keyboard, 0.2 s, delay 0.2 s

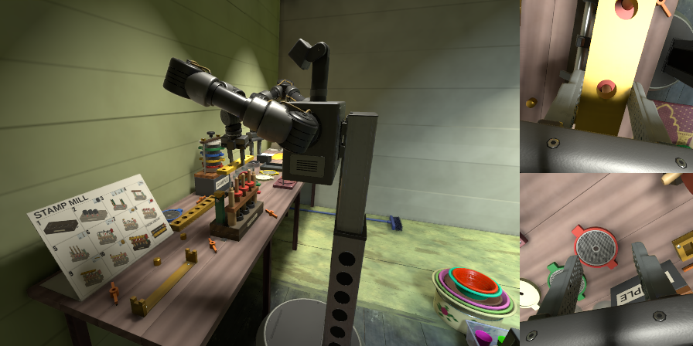R -23 307 1396, 0 100 0, -64 0 -77, 51. L -98 277 1073, 6 98 19, 94 1 -34, 44. Base. Camera 591, 0 29 96, 100 -1 0

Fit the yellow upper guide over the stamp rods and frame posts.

R> d1 f1 L> d3 f9 w2 x12
